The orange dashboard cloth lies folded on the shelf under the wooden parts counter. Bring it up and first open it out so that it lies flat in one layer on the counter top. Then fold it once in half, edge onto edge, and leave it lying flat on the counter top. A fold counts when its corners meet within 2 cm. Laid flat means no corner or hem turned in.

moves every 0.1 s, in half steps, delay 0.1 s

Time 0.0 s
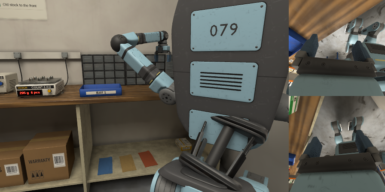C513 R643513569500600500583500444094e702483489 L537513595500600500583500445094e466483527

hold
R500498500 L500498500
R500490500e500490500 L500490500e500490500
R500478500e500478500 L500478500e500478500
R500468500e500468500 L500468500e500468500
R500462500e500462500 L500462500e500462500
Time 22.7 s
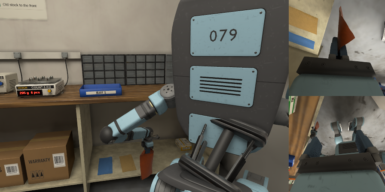C513 R643518569500600500583500444094e702488489 L508686565497600509544510411003e452610486

L486446424491482496500e551516375
L490456436492486497500e557520392
L492470454495488498500e548516423
L497486477e529510460
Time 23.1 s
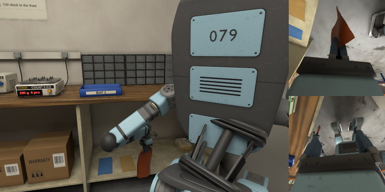C513 R643518569500600500583500444094e701488489 L506674550499600502555502416003e460611462

L498496492497498499500e510504488
hold
hold
hold
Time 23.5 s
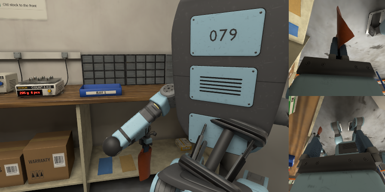C513 R643518569500600500583500445094e702488489 L505672546500600500557500418003e463612457

R500498500
R500494500 L500494500
R500488500e500488500 L500486500e500488500
R500482500e500478500 L500480500e502478499
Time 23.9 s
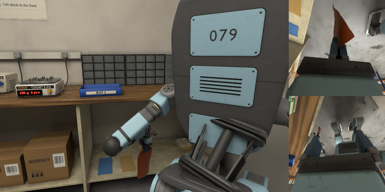C513 R643518569500600500583500444094e701488489 L505672546500600500557500418003e463612457

R500476500e500472500 L500476500e502472499
R500470500e500470500 L500470500e500468500
R500462500e500464500 L500464500e500464500
R500456500e500460500 L500458500e500460500
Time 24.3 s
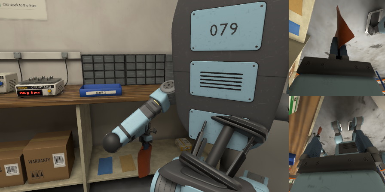C513 R643512569500600500583500445094e701482489 L505666546500600500557500418003e463606457

R500452500e498458501 L500452500e497456499
R500452500e497458499 L500450500e497456499
R500454500e497458499 L500454500e500458500
R500460500e500460500 L500460500e500460500
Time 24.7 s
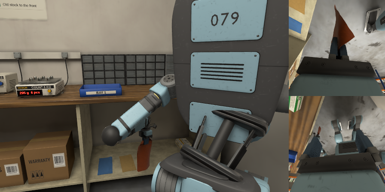C513 R643501569500600500583500445094e701473489 L505656546500600500557500418003e463596457

R500462500e500460500 L500464500e500460500
R500462500e502460499 L500462500e500460500
R500460500e500460500 L500460500e500460500
R500460500e500460500 L500458500e500460500
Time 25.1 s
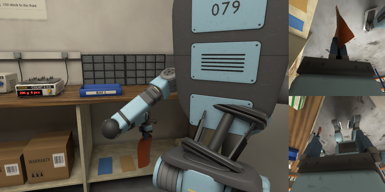C513 R643492569500600500583500445094e701463489 L505647546500600500557500418003e463587457

R500458500e500460500 L500458500e500458500
R500460500e500460500 L500462500e500460500
R500460500e500460500 L500460500e500460500
R500462500e500460500 L500460500e500460500
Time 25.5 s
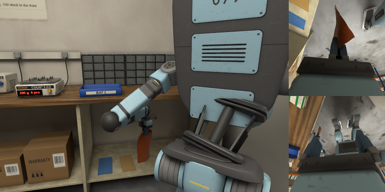C513 R643483569500600500583500444094e701454489 L505638546500600500557500418003e463578457

R500462500e500460500 L500462500e502460499
R500458500e500460500 L500460500e500458500
R500458500e500460500 L500458500e500458500
R500462500e500460500 L500460500e502460499
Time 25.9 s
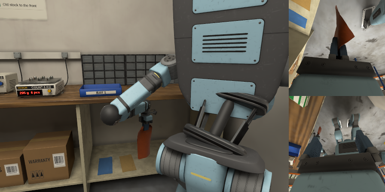C513 R643474569500600500583500445094e701445489 L505629546500600500557500418003e463569457

R500460500e500458500 L500458500e502460499
R500458500e500458500 L500458500e500458500
R500460500e500458500 L500460500e500458500
R500458500e500458500 L500460500e500458500
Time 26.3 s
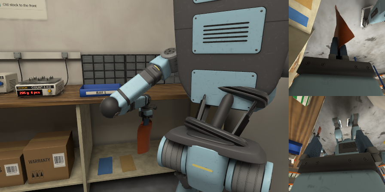C513 R643465569500600500583500444094e701436489 L505619546500600500557500418003e463560457

R500456500e500458500 L500456500e500458500
R500458500e500458500 L500458500e500458500
R500458500e500458500 L500458500e500458500
R500458500e500458500 L500456500e500458500
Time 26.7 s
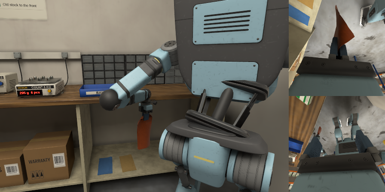C513 R643455569500600500583500444094e701427489 L505610546500600500557500418003e463550457

R500460500e500458500 L500460500e500458500
R500460500e500460500 L500462500e500458500
R500460500e500460500 L500460500e500458500
R500460500e500460500 L500458500e500460500
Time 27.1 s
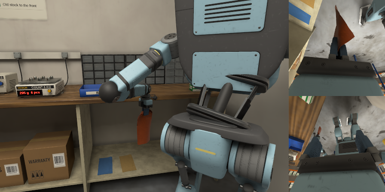C513 R643446569500600500583500445094e701417489 L505601546500600500557500418003e463541457

R500458500e500460500 L500458500e500460500
R500460500e500460500 L500460500e500460500
R500460500e500460500 L500460500e500460500
R500460500e500460500 L500460500e500460500
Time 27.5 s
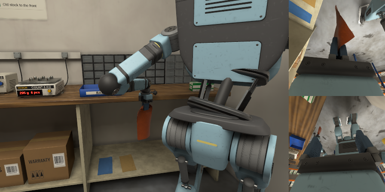C513 R643437569500600500583500445094e701408489 L505592546500600500557500418003e463532457

R500460500e500460500 L500460500e500460500
R500460500e500460500 L500460500e500460500
R500462500e500460500 L500462500e500460500
R500462500e502460499 L500462500e502460499
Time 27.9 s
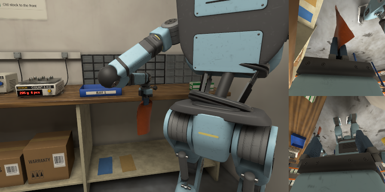C513 R643428569500600500583500444094e701399489 L505583546500600500557500418003e463523457

R500464500e502460499 L500464500e502460499
R500470500e504462500 L500470500e502462499
R500478500e503472501 L500478500e502472499
R500484500e500482500 L501484502e502484499
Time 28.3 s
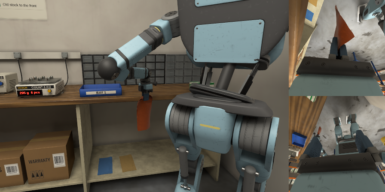C513 R643420569500600500583500444094e701391490 L505575546500600500557500418003e463514457

R500490500e499490498 L501490502e500492500
R500494500 L500494500
hold
hold
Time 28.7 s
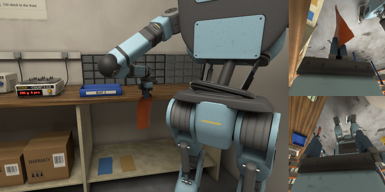C513 R643418569500600500583500444094e702388489 L505573547500600500557500418003e463512457

hold
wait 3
L511482512500504500500e510520506
L523464527500508500500e517540520
L536450544500512500500e503542555
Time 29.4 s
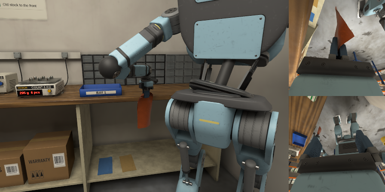C513 R643418569500600500583500444094e702388489 L507570548500600500555500417003e464514457

L545442562500516500500e484536591
L544454581500522500500e464518626
L539476594500526500500e465510642
L530492602499524498500
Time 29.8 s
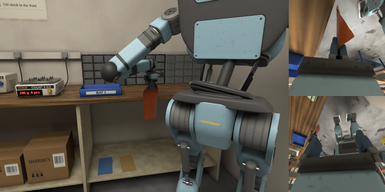C513 R643418569500600500583500445094e701388489 L516560564499600500543501410003e461521477

L522502604499522498500
L511506605500518500500
L500508606499514498500
L488510605499510498500
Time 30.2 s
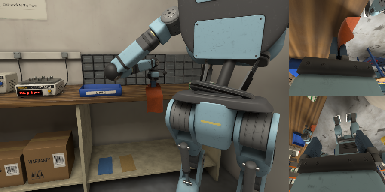C513 R643418569500600500583500444094e702388489 L520560587500600499528499404003e459523505

L484510605497506499500
L481510604497504499500
L480510605497504499500e520496579
L479510603497506499500e524496578
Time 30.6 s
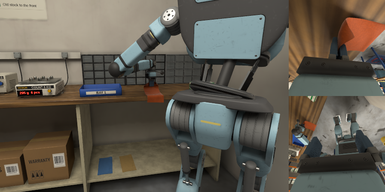C513 R643418569500600500583500444094e702388489 L517563610501600497524496403003e462521526

L480510602
L480510602499504498500
L481510599497506499500
L486508582
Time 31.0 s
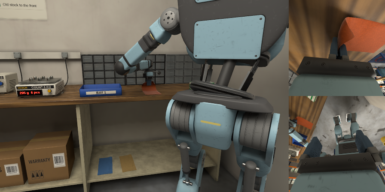C513 R643418569500600500583500445094e701388489 L512565633501600494520494402003e468520543

L490508559500504500500
L492518538493502499500
L496528527487500497500
L498528519490500498500
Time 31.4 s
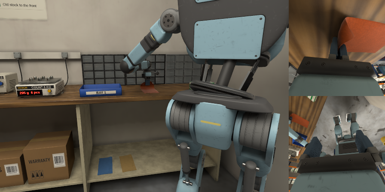C513 R643418569500600500583500444094e701388489 L510568646502599489518489402003e475518555

L500522513497502499540
L498510514500502500540
L496502518500500500540
L494500523500500500540
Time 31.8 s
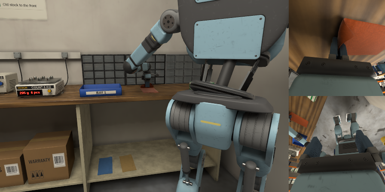C513 R643418569500600500583500444094e701388489 L509572649502599486517486403013e479519559

L495500525500500500526
L497488517
L496474506500498500520
L484450495503496501500
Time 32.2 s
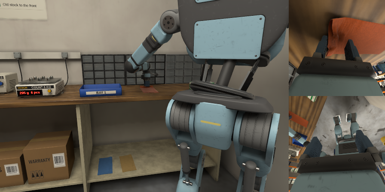C513 R643418569500600500583500445094e701388489 L509570654503599486518486403059e482518563

L475436486503492501500
L476452483503480501500
L478480489504470503500
L478494489504466503500
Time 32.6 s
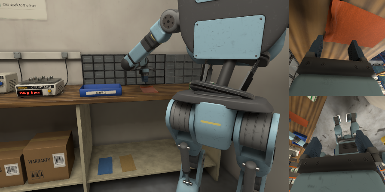C513 R643418569500600500583500444094e702388489 L504559651503599489529489405070e476514560

L478494487504464503500
L477494485504464503500
L477494485504466503500
L475496486504466503500e494514476
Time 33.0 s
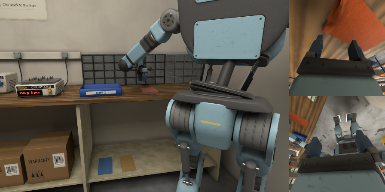C513 R643418569500600500583500445094e701388489 L499558648503600493554492416070e472515555

L475494486504464503500
L475494486504464503500
L476496488504466503500
L481496489504474503500
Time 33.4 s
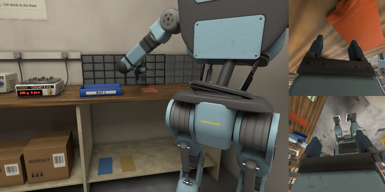C513 R643418569500600500583500444094e702388489 L493557645503600497575496434070e471518550

L486496491503482501500
L493498495500490500500
hold
hold
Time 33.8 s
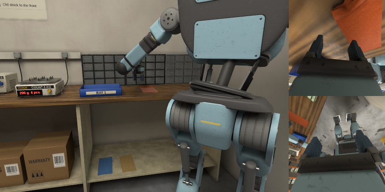C513 R643418569500600500583500445094e702388489 L490556643503600499582497443070e470520546

hold
L503500492500492500500
L506502481500484500500
L511502469500474500500
L512500462500468500500
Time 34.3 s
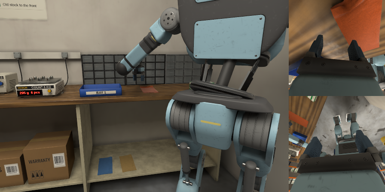C513 R643418569500600500583500445094e702388489 L491556641503600499586497448070e470521545

L515502459500466500500
L515502459500464500500
L513502460500464500500
L513502460500464500500e498514465
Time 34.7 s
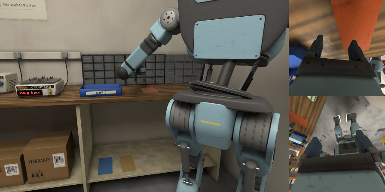C513 R643418569500600500583500444094e702388489 L494556633503600500596497472070e471527537

L515504459500464500500e484500465
L516502460500464500500e481494467
L513502460499466498500e484496468
L513502460499466498500e493504465
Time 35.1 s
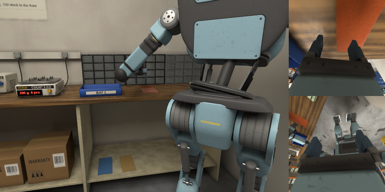C513 R643418569500600500583500444094e702388489 L497557624502600501600498500070e469529529

L515502459500464500500e494504467
L515502459500464500500e490500467
L513502460499466498500e497506468
L514502461499466498500e497504468
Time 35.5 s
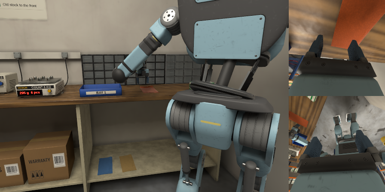C513 R643418569500600500583500444094e701388489 L500557614502600502596497527070e467529521

L516502460500464500500e493498468
L515502459500464500500e498502465
L513502460500466500500e498502465
L513502460498466501500e493496468
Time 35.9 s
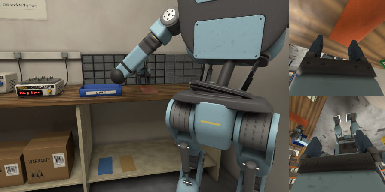C513 R643418569500600500583500445094e701388489 L504558605502600502585497552070e466530513

L513502460500464500500e499502467
L513502460499466498500e499502467
L510502468499472498500e494496476
L507500478500480500500e494492483
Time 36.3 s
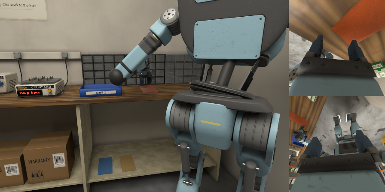C513 R643418569500600500583500444094e702388489 L506558596502600503568497573070e465530505

L505502488500490500500e495496491
hold
L500500500
hold
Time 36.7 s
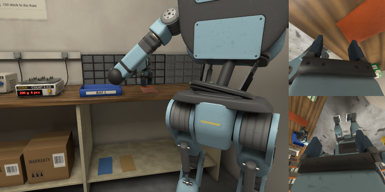C513 R643418569500600500583500445094e701388489 L508558593502600503561497579070e464529503

L496506502500500500460
L481534512498500501500
L468560521
L472562519
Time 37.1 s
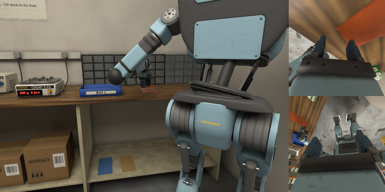C513 R643418569500600500583500445094e701388489 L505563595501600502561498579047e464529503

L481552512
L492536506
L498522501500500500491
L504510503
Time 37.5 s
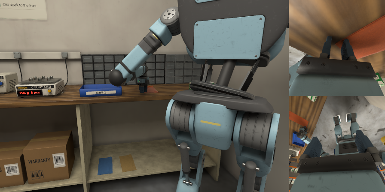C513 R643418569500600500583500445094e701388489 L501573597501600502561498579021e466531503

L505504506500500500492
L506504508
L506504508500500500494
L507504510500500500494
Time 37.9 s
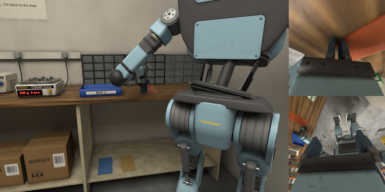C513 R643418569500600500583500445094e701388489 L502573599502600502561497579004e466531504

L507504510498500501495
L505504506
L503504501
L502502499
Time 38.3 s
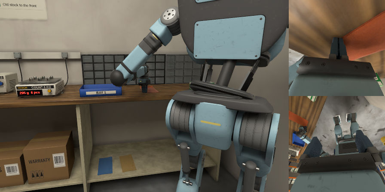C513 R643418569500600500583500445094e701388489 L504573600501600502561498579002e467532506

L504498500
L517482503500506500500
L530468505500510500500
L522476504
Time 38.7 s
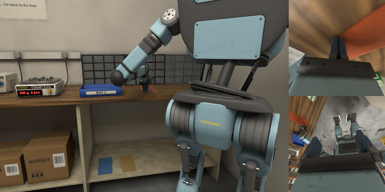C513 R643418569500600500583500444094e701388489 L506571600501600502563498577002e467531507

L507492501500502500500
hold
hold
L513486504500504500500
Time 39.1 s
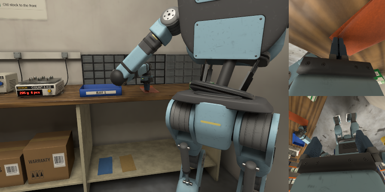C513 R643418569500600500583500445094e701388489 L508569601501600502565498576002e467531509

L530472507500508500500
L547456509500514500500
L560444512500518500500
L565440514498520501500e485468568
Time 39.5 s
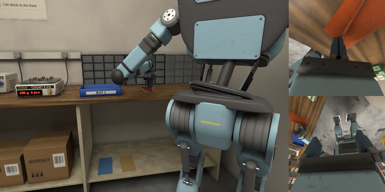C513 R643418569500600500583500445094e701388489 L516561602501600502571498571002e467531514

L570446514497520499500e465434585
L573460512499522498500e471432589
L576480513500524500500
L577512514500524500500
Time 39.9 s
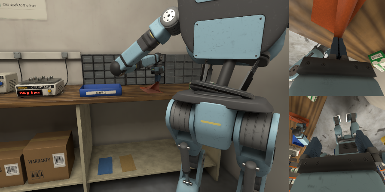C513 R643418569500600500583500444094e702388489 L532551605501600501581499558002e462520531

L574540514499522498500
L572554513499522498500
L567558513500520500500
L567562513500520500500
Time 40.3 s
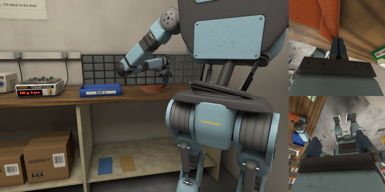C513 R643418569500600500583500445094e701388489 L548560608501600500590499544002e470522543

L564562510500518500500
L549550508500514500500
L535536507500512500528
L522518504
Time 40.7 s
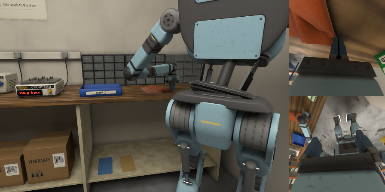C513 R643418569500600500583500445094e701388489 L560571610500600500595500532002e481529548

L514504502
L513500504
L517500507
L522500509
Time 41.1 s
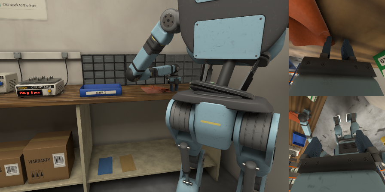C513 R643418569500600500583500444094e702388489 L564573611500600500595500531030e485531550

L527496509
L526488507
L515476508500500500540
L481456512
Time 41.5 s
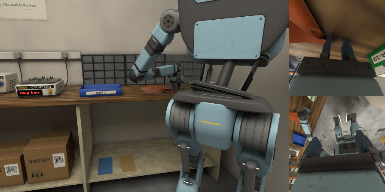C513 R643418569500600500583500445094e701388489 L569571613500600500595500531030e490533552

L444440518
L419452521
L407474525501500497500
L401486526
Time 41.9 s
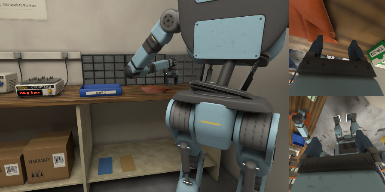C513 R643418569500600500583500444094e702388489 L556561617500600500595500531070e482527553

L401490526
L402492528500500500500
L402492528
L401492526501500497500
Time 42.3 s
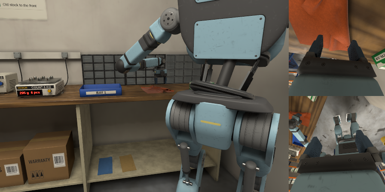C513 R643418569500600500583500445094e702388489 L534559623502600500595498531070e469517548

L403492525
L423494521
L447496516
L472498507
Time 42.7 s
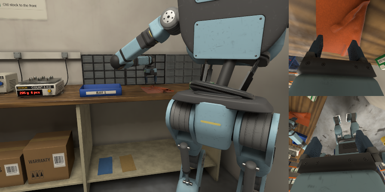C513 R643418569500600500583500444094e702388489 L516557628503600500595497531070e461510544

L492498502
hold
hold
L499520498500494500460
